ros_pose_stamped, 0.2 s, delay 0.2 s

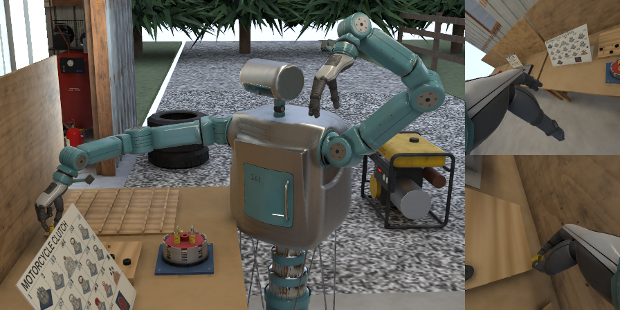R 679 -436 86, 0 0 -100, 100 -8 0, 4, tips 15 33 124, 15 60 126, 7 44 64. L 325 306 496, 0 0 -100, -100 0 0, 96, tips 15 12 123, 21 -106 124, 4 -106 125. Base. Camera 1563 1000 776, -75 -60 -28, -63 78 0
right_pose: {position: {x: 0.6795, y: -0.4355, z: 0.0862}, orientation: {x: 0.735, y: 0.678, z: 0.000, w: 0.002}}
right_gripper: {position: 0.0040}
right_thumb: {thumb_x: 0.0154, thumb_y: 0.0331, thumb_z: 0.1242}
right_index: {index_x: 0.0155, index_y: 0.0601, index_z: 0.1258}
right_middle: {middle_x: 0.0069, middle_y: 0.0439, middle_z: 0.0639}
left_pose: {position: {x: 0.3251, y: 0.3059, z: 0.4957}, orientation: {x: 0.707, y: -0.707, z: -0.001, w: 0.001}}
left_gripper: {position: 0.0960}
left_thumb: {thumb_x: 0.0152, thumb_y: 0.0120, thumb_z: 0.1231}
left_index: {index_x: 0.0212, index_y: -0.1056, index_z: 0.1242}
left_middle: {middle_x: 0.0041, middle_y: -0.1062, middle_z: 0.1253}
base: {forward: 0.0000, left: 0.0000, turn_left: 0.000}

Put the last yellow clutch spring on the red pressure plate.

right_pose: {position: {x: 0.6385, y: -0.3754, z: 0.1121}, orientation: {x: 0.672, y: 0.740, z: 0.000, w: 0.003}}
right_gripper: {position: 0.0000}
right_thumb: {thumb_x: 0.0161, thumb_y: 0.0410, thumb_z: 0.1221}
right_index: {index_x: 0.0163, index_y: 0.0528, index_z: 0.1233}
right_middle: {middle_x: 0.0068, middle_y: 0.0449, middle_z: 0.0622}
left_pose: {position: {x: 0.3249, y: 0.3059, z: 0.4960}, orientation: {x: 0.707, y: -0.707, z: -0.001, w: 0.001}}
